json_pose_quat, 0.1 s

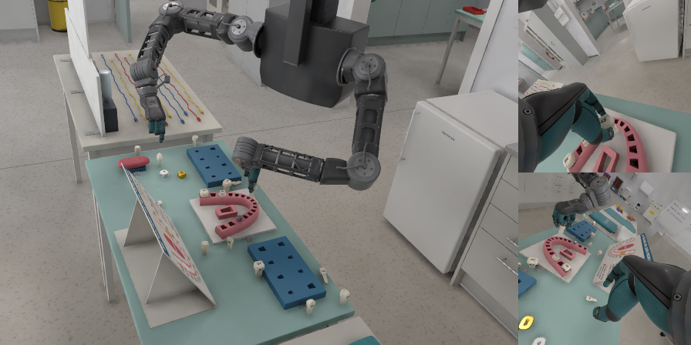R 414 -318 240, 0 1 -100, 48 88 1, 29, tips 15 17 124, 15 77 125, 6 44 74, -10 40 66. L 311 25 135, 0 0 -100, 92 38 0, 13, tips 15 -28 124, 15 -66 125, 7 -44 63, -10 -43 56. Base. Camera 1443 750 1082, -71 -44 -55, -58 81 9
{"right": {"position": [0.414, -0.318, 0.240], "rotation": [0.000, 0.250, 0.968, 0.003], "gripper": 0.029, "thumb": [0.015, 0.017, 0.124], "index": [0.015, 0.077, 0.125], "middle": [0.006, 0.044, 0.074], "ring": [-0.010, 0.040, 0.066]}, "left": {"position": [0.311, 0.025, 0.135], "rotation": [0.000, -0.556, -0.831, -0.001], "gripper": 0.013, "thumb": [0.015, -0.028, 0.124], "index": [0.015, -0.066, 0.125], "middle": [0.007, -0.044, 0.063], "ring": [-0.010, -0.043, 0.056]}, "base": [0.000, 0.000, 0.000]}

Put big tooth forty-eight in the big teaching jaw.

{"right": {"middle": [0.006, 0.044, 0.075], "ring": [-0.010, 0.040, 0.065]}, "left": {"position": [0.372, 0.023, 0.135], "rotation": [0.000, -0.395, -0.918, -0.001], "gripper": 0.000, "thumb": [0.016, -0.039, 0.121], "index": [0.017, -0.055, 0.122]}}
